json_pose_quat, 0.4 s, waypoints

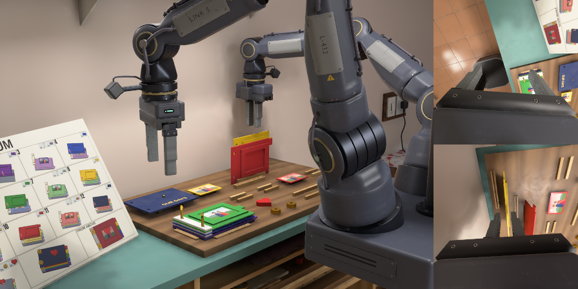R 662 -194 164, 2 0 -100, -100 -1 -2, 21. L 320 430 230, 0 0 -100, 94 -34 0, 96. Base. Camera -524 1078 519, 71 -67 -24, -69 -73 -2
{"right": {"position": [0.662, -0.194, 0.164], "rotation": [0.005, -0.711, 0.703, -0.006], "gripper": 0.021}, "left": {"position": [0.320, 0.430, 0.230], "rotation": [0.001, -0.819, -0.573, -0.001], "gripper": 0.096}, "base": [0.000, 0.000, 0.000]}

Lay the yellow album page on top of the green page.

{"right": {"position": [0.660, -0.194, 0.129]}}
